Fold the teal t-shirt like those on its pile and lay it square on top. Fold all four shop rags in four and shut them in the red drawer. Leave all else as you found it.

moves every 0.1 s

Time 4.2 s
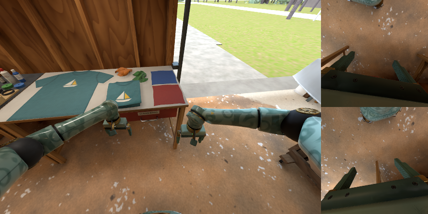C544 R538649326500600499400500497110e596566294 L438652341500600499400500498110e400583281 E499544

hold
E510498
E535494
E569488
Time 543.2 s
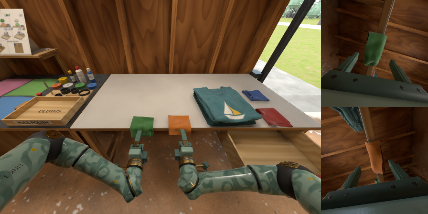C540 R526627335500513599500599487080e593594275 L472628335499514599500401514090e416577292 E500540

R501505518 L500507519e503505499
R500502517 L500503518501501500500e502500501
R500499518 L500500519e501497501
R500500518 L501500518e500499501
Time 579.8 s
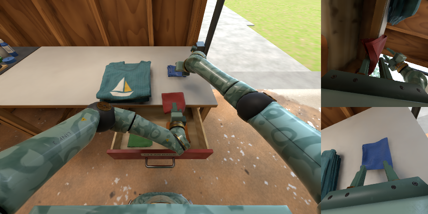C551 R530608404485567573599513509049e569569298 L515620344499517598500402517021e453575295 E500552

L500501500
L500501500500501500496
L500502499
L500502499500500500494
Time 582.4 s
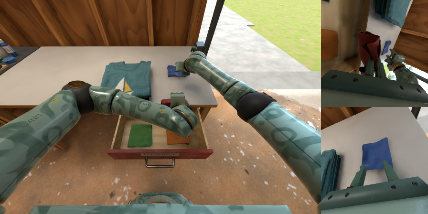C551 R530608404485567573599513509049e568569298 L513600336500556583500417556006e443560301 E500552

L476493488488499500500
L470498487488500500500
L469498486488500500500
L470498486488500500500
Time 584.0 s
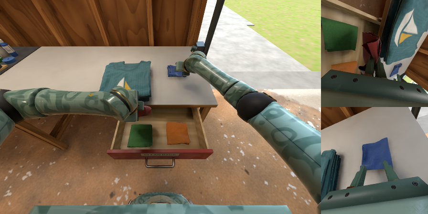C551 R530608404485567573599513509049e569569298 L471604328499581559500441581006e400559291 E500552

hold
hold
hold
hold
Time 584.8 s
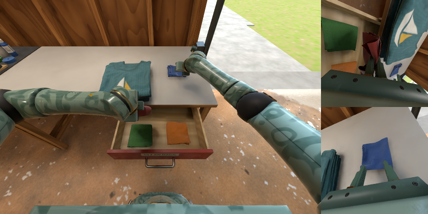C551 R530608404485567573599513509049e569569298 L471604328499581559500441581006e400559291 E500552

L500509503
L501519507502501500500
L501524509
L500523508502500499500
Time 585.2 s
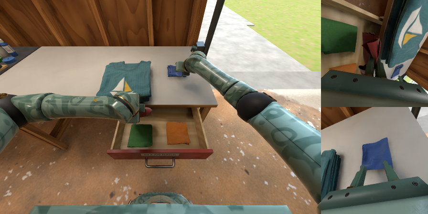C551 R530608404485567573599513509049e569569298 L471609330500580560501440580006e400563290 E500552

L500521507502500499500
L500519505502500500500
L501518504502500500500
L501518503
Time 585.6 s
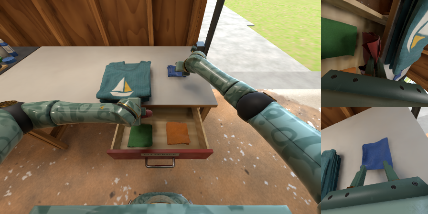C551 R530608404485567573599513509049e569569298 L471618333500578562500438578006e401568288 E500552

L500515497500500500500
L500512490498500500500
L500511486497500500500
L500511486496500500500
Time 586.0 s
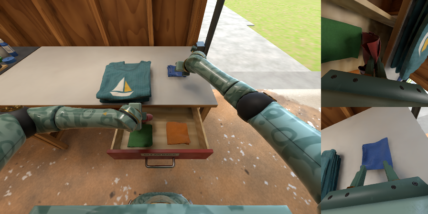C551 R530608404485567573599513509049e569569298 L472625331500580561500439580006e401571287 E500552

L499511484494500500500
L500511482492500500500e499500499
L500511481491500500500e500499500
L500511481491500500500
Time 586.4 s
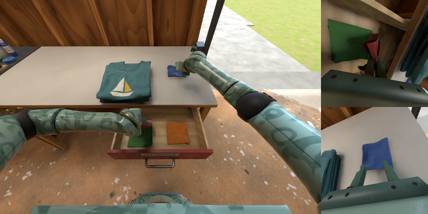C551 R530608404485567573599513509049e568568298 L471630324500585552500448585006e401572287 E500552

L500512482491500500500
L500512483490500500500
L500512483489500500500
L500512484489500500500
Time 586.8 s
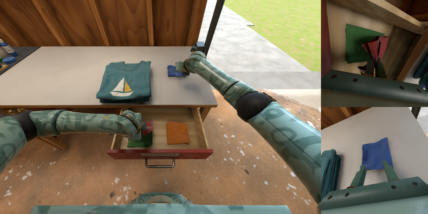C551 R530608404485567573599513509049e568569298 L471635318500591542500458591006e401573286 E500552

L500511489492500500500
L500509494495500500500
L500509497496500500500
L500509498497500500500
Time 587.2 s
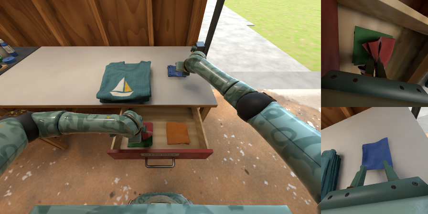C551 R530608404485567573599513509049e568569298 L471640314500595531500469595006e401574286 E500552

L500509498497500500500
L500508498497500500500
L500505498
hold
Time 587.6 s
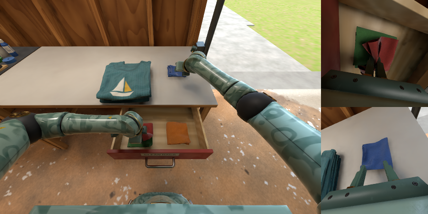C551 R530608404485567573599513509049e568569298 L471643313500596527500473596006e402576285 E500552

hold
hold
L500499499499500500500
L500498498497500500512
L500498497497500500500
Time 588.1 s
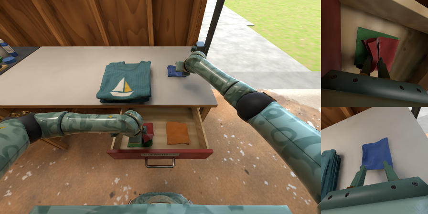C551 R530608404485567573599513509049e568569298 L471643313500597525500475597018e402575286 E500552

L500498497497500500509
L500498496497500500500
L500497497496500500500
L500497494495500500500
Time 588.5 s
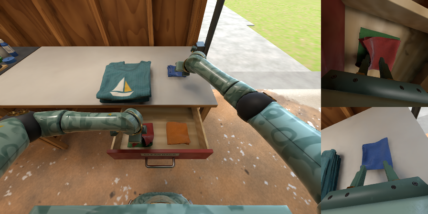C551 R530608404485567573599513509049e568569298 L471642311500598520499480598027e402575286 E500552

L500496491494501500500
L500495489493501500500
L500495489493500500500
L500496489493500501500
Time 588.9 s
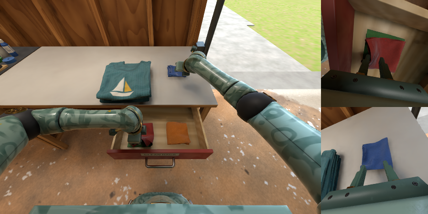C551 R530608404485567573599513509049e568569298 L471641307500599510500490599027e402573287 E500552

L500496487493500501500
L500496487492500500500
L499495487493500500504
L499484493496500500500
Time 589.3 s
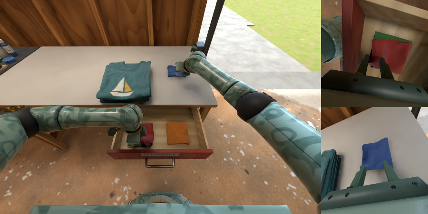C551 R530608404485567573599513509049e569569298 L471639302500600501500499600031e402571288 E500552

L500472499
L500464502
L497464503499500500504
L486467503
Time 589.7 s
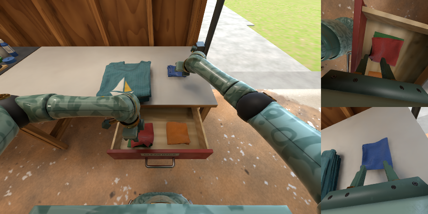C551 R530608404485567573599513509049e568569298 L470624303500600500500500600035e400563290 E500552

L474471503500501501500
L466473503500502501500
L466473503500502500503
L466472504500502500500
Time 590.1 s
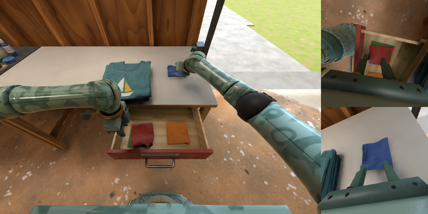C551 R530608404485567573599513509049e569569298 L457613304500600500502500600038e389554285 E500552

L466472504
L466473503500502501500
L466473503500502501503
L466473503
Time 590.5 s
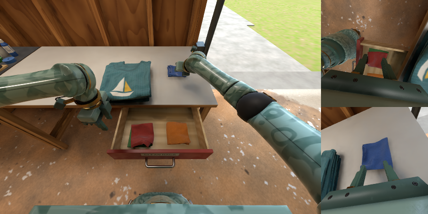C551 R530608404485567573599513509049e569569298 L443601306500600500505500600041e379546276 E500552

L466473504500501501500
L466473503500502501500
L466473503499502501503
L466472504
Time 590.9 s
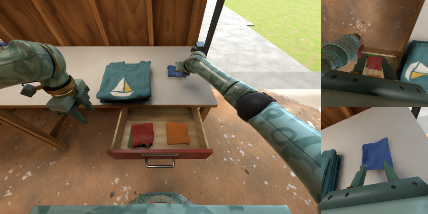C551 R530608404485567573599513509049e569569298 L429590307500600500507500600044e371541266 E500552

L468474503500501500500
L480483502
L493494500
hold
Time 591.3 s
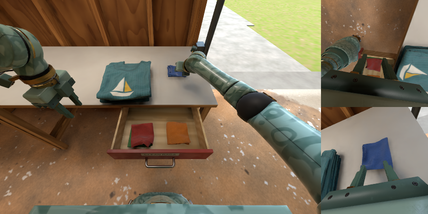C551 R530608404485567573599513509049e569569298 L422584308500600500508500600044e368538260 E500552

hold
hold
hold
L508504499500494500497
L517508498500487500496
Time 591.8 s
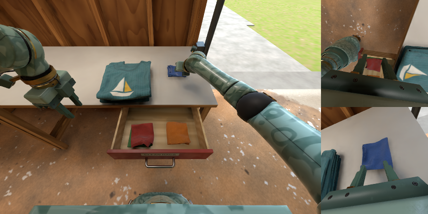C551 R530608404485567573599513509049e569569298 L423585308500600500505500600041e369538261 E500552

L521510497500483500500
L521510497500483500500
L520510497500483500500
L521510497500483500495
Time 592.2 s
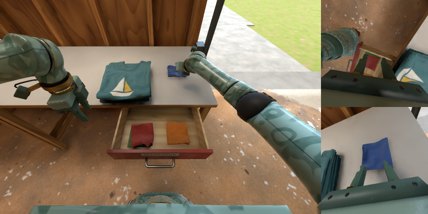C551 R530608404485567573599513509049e569569298 L432589307500600500481500598040e372539267 E500552

L521510497500484499500
L521510497500484499500
L520510497500483500500
L520510497500483500496
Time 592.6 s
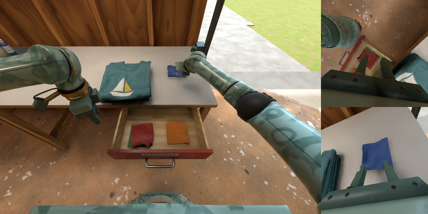C551 R530608404485567573599513509049e569569298 L440594306499600500458500591035e376539273 E500552

L520510497500483499500
L520510497500484499500
L521510496500484500500
L521510497500483500496
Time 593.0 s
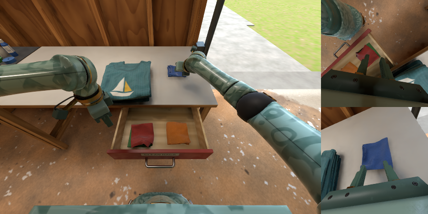C551 R530608404485567573599513509049e569569298 L448598305500600500440500580031e382540280 E500552

L521510497500483500500
L520510497500483499497
L520510497500484499500
L521510497500483499500
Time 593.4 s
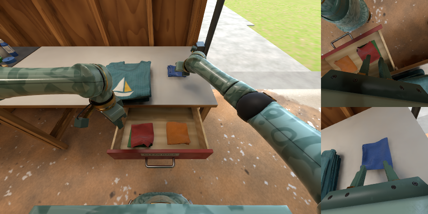C551 R530608404485567573599513509049e568569298 L457603304500600499420500560024e388541286 E500552

L521510497500483500500
L520511497500484500496
L517518498500484500500
L514526497500485499500
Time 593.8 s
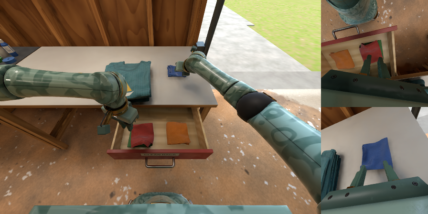C551 R530608404485567573599513509049e568569298 L465609303499600499408500539020e396542291 E500552

L513530498500485499500
L513530498500485499496
L514530498500485500500
L513531498500485500497
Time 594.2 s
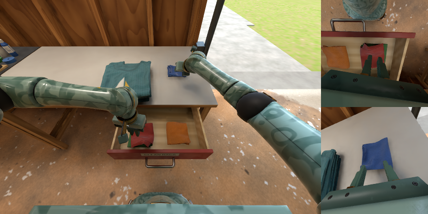C551 R530608404485567573599513509049e568569298 L471622303500600499402500518016e402550294 E500552

L513530498501485499500
L512528498501486499500
L508518499
L503506499500497500500
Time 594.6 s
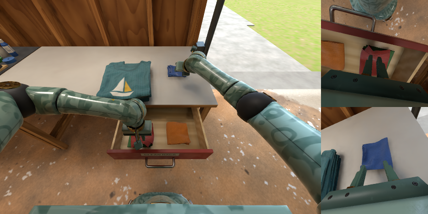C551 R530608404485567573599513509049e568569298 L475633302500600500400500500013e407557295 E500552

hold
hold
L501508501
L503517502
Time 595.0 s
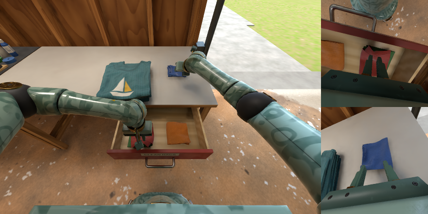C551 R530608404485567573599513509049e568569298 L476634302500600500400500500013e407558295 E500552

L503522503
L503521502500500500506
L502516501
L501510500501500500508
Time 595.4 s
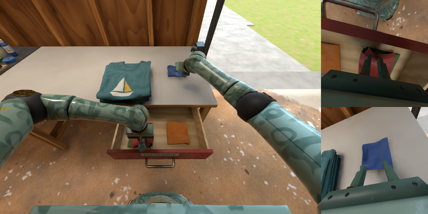C551 R530608404485567573599513509049e568569298 L477643303500600499400500500019e410564295 E500552

L500508500
L500507500500500499509
L500506500
L499505499500500500508
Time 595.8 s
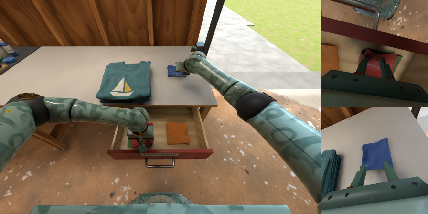C551 R530608404485567573599513509049e568569298 L477646304500600500400500500034e410566294 E500552

L499504499
L500504499500500500510
L500503500
L499502500500500500509
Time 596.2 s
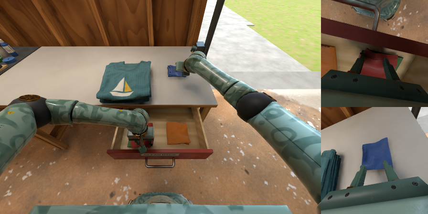C551 R530608404485567573599513509049e568569298 L476648303500600499400500500052e410567294 E500552

L499501500
L499501499500500500506
hold
L500500500500500500506
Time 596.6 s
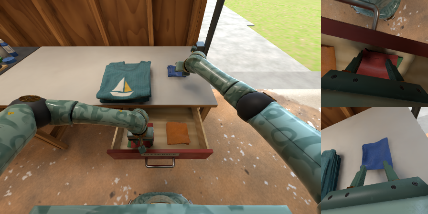C551 R530608404485567573599513509049e568569298 L476648303500600499400500500067e410567293 E500552

hold
hold
hold
L500492499
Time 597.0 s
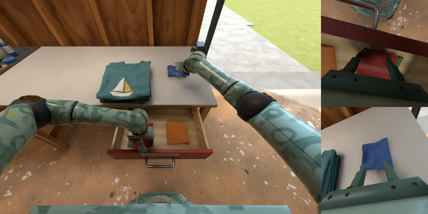C551 R530608404485567573599513509049e568569298 L476648304500600499400500500072e410567293 E500552

L500484499
L500480500
L499479499
L495475500
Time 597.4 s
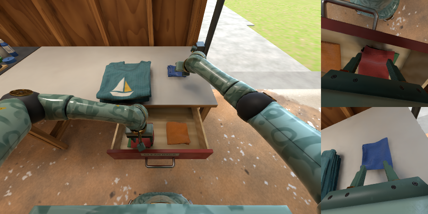C551 R530608404485567573599513509049e568569298 L476640303500600499400500500073e408563294 E500552

L492470499
L489466500
L489465500
L489466500
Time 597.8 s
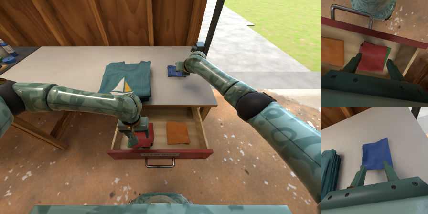C551 R530608404485567573599513509049e568569298 L472626303501600500400501500073e403554294 E500552

L490469499
L494480499
hold
hold
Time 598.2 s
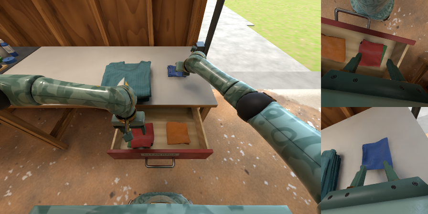C551 R530608404485567573599513509049e568569298 L470619303501600499400501500073e400548294 E500552

hold
hold
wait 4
R500500499 L492494499501507500500e492500495
R499500499499501499500 L484488499501514500497e483497490
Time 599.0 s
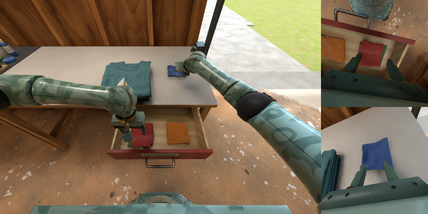C551 R530608404485567573599513509049e568569298 L469619303500600500400500503073e399548293 E500552

R498500499499501498500 L479485499501517500500e481494488
R498500500499501498500 L478485499500518501500e481493488
R499501500499501498500 L479486500500518501500
R499500499 L479486500500517501497
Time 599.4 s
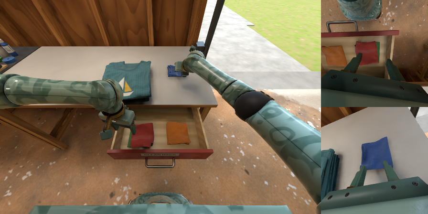C551 R529609404488568572599510507049e566568299 L460612303500600500404500529070e390545287 E500552

R499500499500501498500 L479486499500517501500
R499500499500502498500 L479485499500517500500
L479485500500517500500
R498500499499501499500 L479486500500517501497
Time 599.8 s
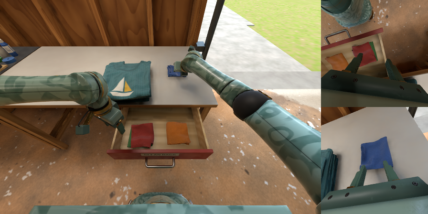C551 R529609404491569572600508506049e565567299 L451606303501600500414500551067e383542281 E500552

R499500499499501498500 L480486499500518501500
R499500499499501498500 L480486499500518501500
R499500499499501498500 L479486500500517500500
L479485500500517500496
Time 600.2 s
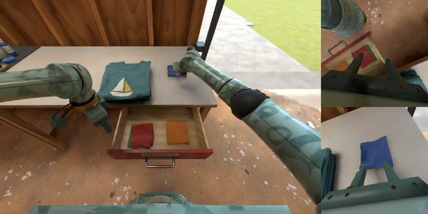C551 R528609404493570571600505504049e563567300 L443601303500600500430500572064e377540274 E500552

R499500499499501499500 L479486499500517501500
R498500499499502498500 L480486499500517501500
L479486499500517501500
R499500500500501498500 L479485500500517500497
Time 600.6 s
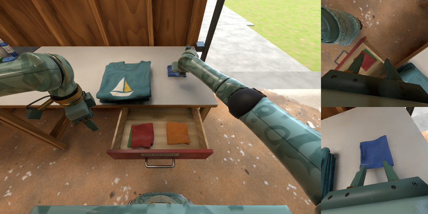C551 R527609403496571570600503502049e561566300 L435595303500600500447500585060e372539267 E500552

R500500500500501498500 L479485499500518500500
R499500499499501498500 L480486499500518501500
R498500499499501498500 L480486499500517501500
L481487500500516500500
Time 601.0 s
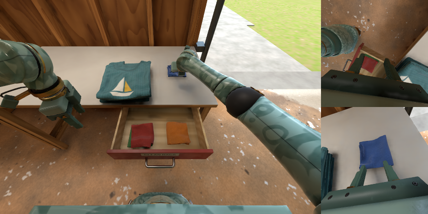C551 R527610404499572570600501501049e559565300 L427590302500600500471500596057e368538259 E500552

R500500499500501499500 L487491500500510500500
R500500499
hold
hold
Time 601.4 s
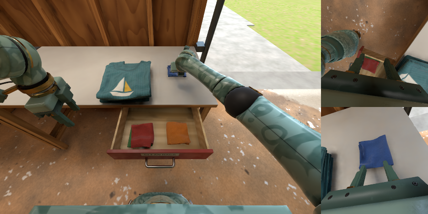C551 R527610403500572570600499500049e558565300 L422587302500600500482500598057e367538257 E500552

hold
B502500500
B507500500
B512500500
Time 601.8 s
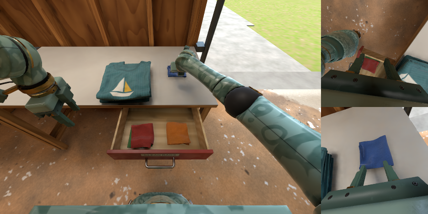C551 R527610404500572570600500500049e558565301 L422587302500600500482500598057e367538258 E500552

B515500500
B518500500
B521500500
B522500500
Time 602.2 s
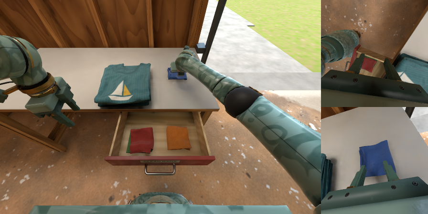C551 R527610404500572570600500500049e558565301 L422587302500600500482500598057e367538257 E500552

B522500500
B520500500
B518500500
B514500499
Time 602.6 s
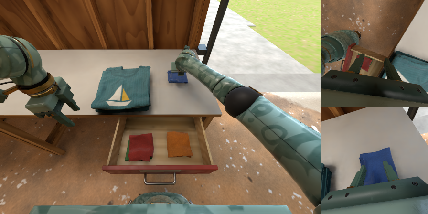C551 R527610403500572570600500500049e558565300 L422587302500600500482500598057e367538257 E500552

B510500499
B505500500
hold
hold
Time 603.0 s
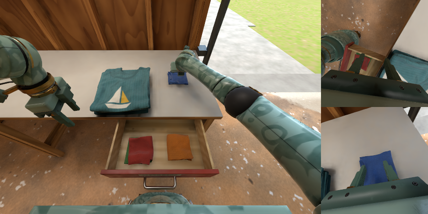C551 R527610403500572569600500500049e558565300 L422587302500600500482500598057e367538257 E500552

hold
hold
R501506500
R501513501
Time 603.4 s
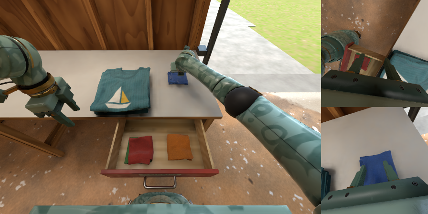C551 R527611404500572570600500500049e558565300 L422587302500600500482500598057e367538257 E500552

R501517501
R501515501
R501512500
R500508500
